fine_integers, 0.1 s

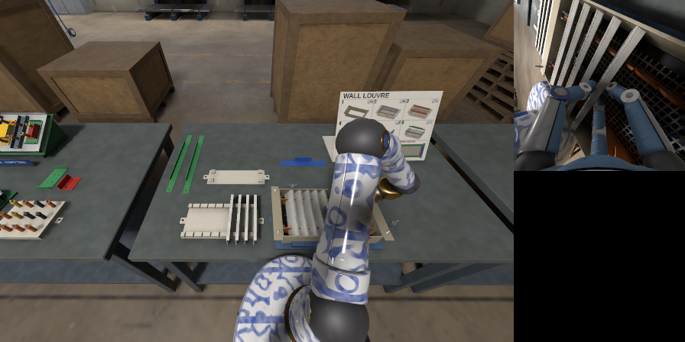R 385 -116 907, 0 74 -67, -2 -67 -74, 0, tips 0 -12 146, 4 3 147, -6 3 146. Base. Head 0 49. Camera 18 151 1547, 66 0 -75, 0 -100 0
38535,-11574,90743,-23083,228,170,47,0,-1217,14633,449,301,14676,-632,328,14632,0,0,0,19,8505

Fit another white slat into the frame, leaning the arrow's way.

38539,-11582,90772,-23082,230,169,0,0,-1617,14532,949,601,14476,-1032,628,14432,2,9,0,25,8504
